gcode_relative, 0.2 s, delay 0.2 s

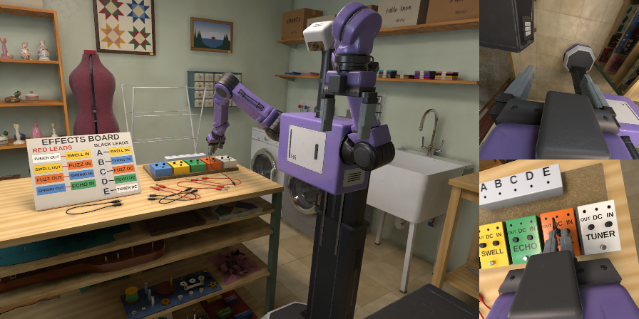R 160 -743 979, -1 -57 -82, -100 2 0, 11. L 383 394 1304, 0 0 -100, 0 -100 0, 94. Base. Camera 924 868 1413, -49 -83 -26, -86 50 3

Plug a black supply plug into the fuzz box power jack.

T1 G91 G1 X-0.2 Y-9.7 Z-1.5 A-1.0 B0.0 C-0.2 S0.1
